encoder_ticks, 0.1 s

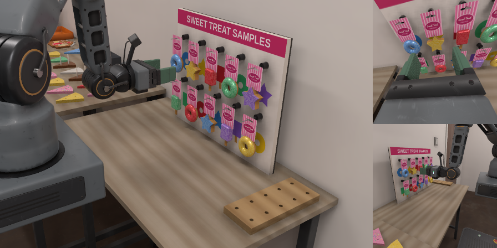R joints -40 44 128 40 -85 -5, 497 204 226, 100 -1 1, -1 -100 0, 71. Torso joints 542. Camera -63 -700 571, 52 73 -43, 82 -57 3
1599,2553,3509,2504,1082,1992,71,542

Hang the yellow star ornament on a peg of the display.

1571,2628,3506,2529,1029,2039,94,542
